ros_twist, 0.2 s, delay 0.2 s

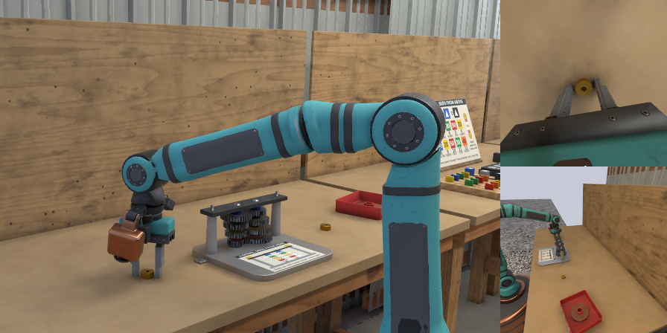R 598 205 14, 0 0 -100, -86 -52 0, 42. Camera -459 1051 525, 66 -73 -20, -74 -67 3

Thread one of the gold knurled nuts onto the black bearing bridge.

twist: {linear: {x: 0.002, y: 0.001, z: 0.003}, angular: {x: 0.00, y: 0.00, z: 0.00}}
gripper: {position: 0.000}
